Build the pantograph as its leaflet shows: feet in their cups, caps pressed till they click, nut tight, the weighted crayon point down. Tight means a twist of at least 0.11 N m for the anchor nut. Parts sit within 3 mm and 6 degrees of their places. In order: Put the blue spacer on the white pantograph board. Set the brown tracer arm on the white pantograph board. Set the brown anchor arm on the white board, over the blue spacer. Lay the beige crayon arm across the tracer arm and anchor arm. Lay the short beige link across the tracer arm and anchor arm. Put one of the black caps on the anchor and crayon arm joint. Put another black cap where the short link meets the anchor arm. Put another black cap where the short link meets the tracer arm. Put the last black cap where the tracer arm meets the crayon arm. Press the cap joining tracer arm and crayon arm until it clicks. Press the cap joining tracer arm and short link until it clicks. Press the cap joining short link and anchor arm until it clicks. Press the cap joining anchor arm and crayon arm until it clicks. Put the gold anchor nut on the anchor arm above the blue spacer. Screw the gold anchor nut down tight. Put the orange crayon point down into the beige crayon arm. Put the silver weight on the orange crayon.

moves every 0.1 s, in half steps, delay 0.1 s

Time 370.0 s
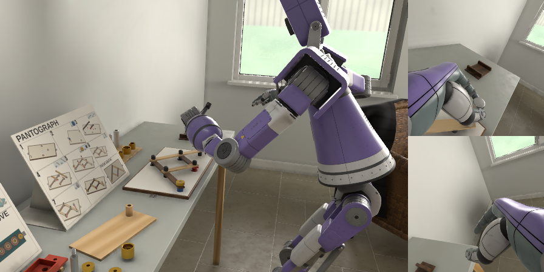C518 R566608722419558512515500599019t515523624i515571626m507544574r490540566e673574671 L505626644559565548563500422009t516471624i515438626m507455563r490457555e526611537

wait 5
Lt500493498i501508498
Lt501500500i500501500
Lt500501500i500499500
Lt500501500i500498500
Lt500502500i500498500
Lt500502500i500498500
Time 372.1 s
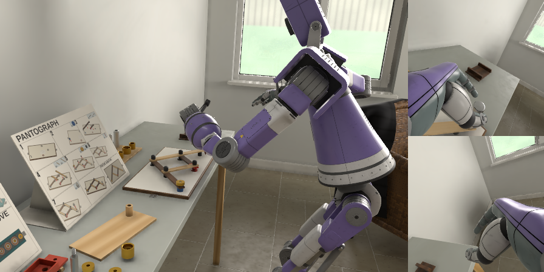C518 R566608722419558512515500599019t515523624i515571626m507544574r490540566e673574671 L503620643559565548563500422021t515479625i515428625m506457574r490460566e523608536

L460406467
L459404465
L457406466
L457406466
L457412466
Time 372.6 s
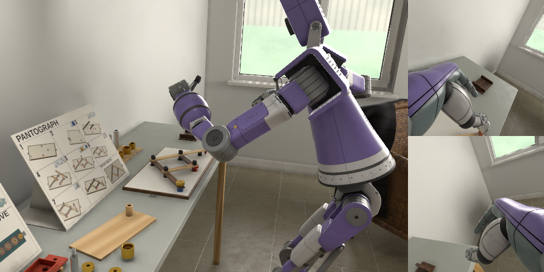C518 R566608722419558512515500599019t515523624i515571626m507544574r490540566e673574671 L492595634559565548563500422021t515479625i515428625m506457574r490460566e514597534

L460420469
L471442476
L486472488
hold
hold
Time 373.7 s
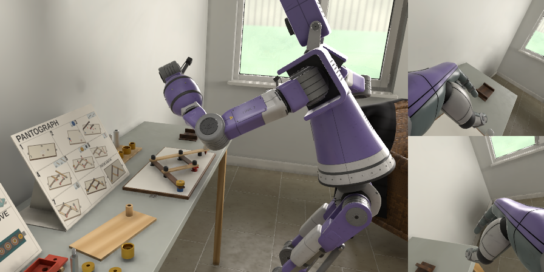C518 R566608722419558512515500599019t515523624i515571626m507544574r490540566e673574671 L486583629559565548563500422021t515479625i515428625m506457574r490460566e509590533

done
